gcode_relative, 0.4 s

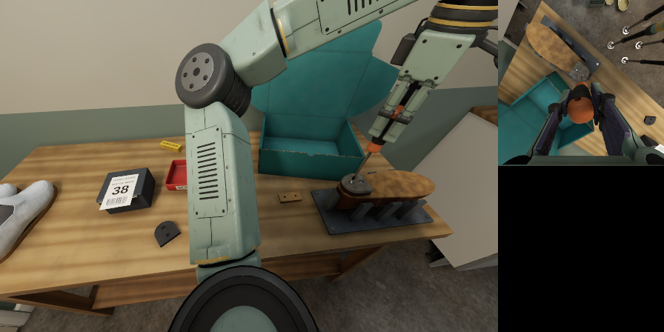R 510 -291 308, 2 -2 -100, -66 75 -3, 33. Base. Head -4 46. Camera 236 -5 499, 69 -5 -72, -7 -100 0

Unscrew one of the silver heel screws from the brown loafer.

G91 G1 X-1.6 Y1.4 Z0.4 A1.5 B-0.6 C-49.3 S23.5
